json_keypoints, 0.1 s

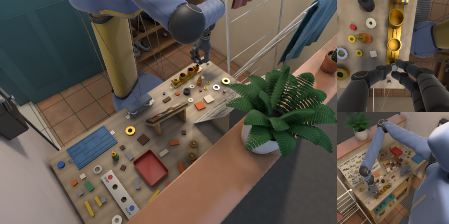R 547 -118 91, -6 2 -100, -89 45 7, 2, tips 0 -13 176, 15 16 178, -15 6 176. Base. Camera 721 -1112 1009, -19 51 -84, 93 36 1
{"arm": {"points": [554.5, -121.2, 210.8, 556.9, -123.3, 90.3, 537.3, -113.5, 91.7], "thumb": [0.0, -13.3, 176.3], "index": [15.2, 15.8, 178.4], "middle": [-15.2, 6.4, 176.5]}, "base": [0.0, 0.0, 0.000]}

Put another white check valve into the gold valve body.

{"arm": {"points": [554.5, -120.8, 205.4, 556.5, -122.2, 85.0, 538.7, -113.3, 86.2], "thumb": [0.0, -7.2, 174.0], "index": [15.2, 6.2, 174.7], "middle": [-15.2, 5.9, 176.3]}}
